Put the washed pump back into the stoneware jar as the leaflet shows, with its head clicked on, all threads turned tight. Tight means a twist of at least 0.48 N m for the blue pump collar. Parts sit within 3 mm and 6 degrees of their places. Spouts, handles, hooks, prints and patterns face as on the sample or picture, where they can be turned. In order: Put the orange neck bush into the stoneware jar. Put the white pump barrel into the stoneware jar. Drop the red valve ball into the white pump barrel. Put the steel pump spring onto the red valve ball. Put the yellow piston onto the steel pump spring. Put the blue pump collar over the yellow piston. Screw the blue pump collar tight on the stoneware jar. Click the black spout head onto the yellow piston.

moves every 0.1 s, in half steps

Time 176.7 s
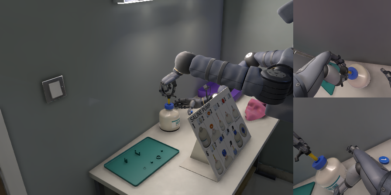C523 R539668592418539459456500590096t515464606i522630607m504630608r487631605l470623586e648604614 L522637582503600500600497504023t516474624i525437625m507436624r490457556l478458551e536571505

L501514502
L501516502
L500520500
L502524499
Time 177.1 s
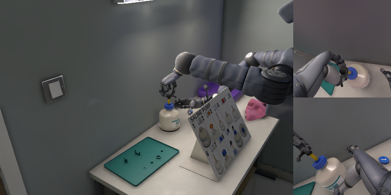C523 R539667592417539459456500590096t515464606i522630607m504630608r487631605l470623586e648604614 L522638582503600500600497504023t517475624i525437625m507436624r490457556l478458551e536572505

L502526499m498515494
L500528500
L500528500
hold
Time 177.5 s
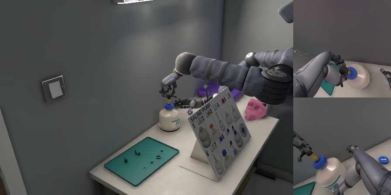C523 R539667592417539459456500590096t515464606i522630607m504630608r487631605l470623586e648604613 L522639582502600501600498504023t517475624i524437624m505437624r490457556l478458551e536572505

hold
L499522498
L500510500
L502504499e502494503
